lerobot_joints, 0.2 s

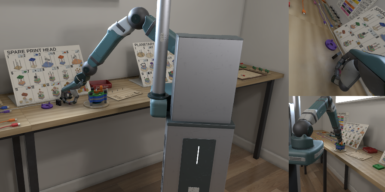R joints -75 49 93 1 0, 212 625 1, 0 0 -100, 26 97 0, 0, tips 17 36 104, 19 54 107, 6 44 65. Torso joints 610. Base. Camera -1191 221 558, 94 1 -33, 2 -100 4
{"j1.pos": -75.0, "j2.pos": 49.4, "j3.pos": 92.7, "j4.pos": 0.7, "j5.pos": 0.0, "grip.pos": 0, "thumb_x.pos": 16.6, "thumb_y.pos": 36.4, "thumb_z.pos": 103.6, "index_x.pos": 19.2, "index_y.pos": 54.2, "index_z.pos": 106.9, "middle_x.pos": 6.4, "middle_y.pos": 44.0, "middle_z.pos": 64.8, "t1.pos": 609.5, "forward.pos": 0.0, "left.pos": 0.0, "turn_left.pos": 0.0}

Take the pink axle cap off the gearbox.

{"j1.pos": -75.0, "j2.pos": 49.3, "j3.pos": 93.0, "j4.pos": 0.6, "j5.pos": 0.0, "grip.pos": 1, "thumb_x.pos": 16.1, "thumb_y.pos": 32.9, "thumb_z.pos": 105.1, "index_x.pos": 19.3, "index_y.pos": 57.2, "index_z.pos": 106.9, "middle_x.pos": 6.4, "middle_y.pos": 44.0, "middle_z.pos": 65.0, "t1.pos": 609.3, "forward.pos": 0.1, "left.pos": 0.0, "turn_left.pos": 0.0}
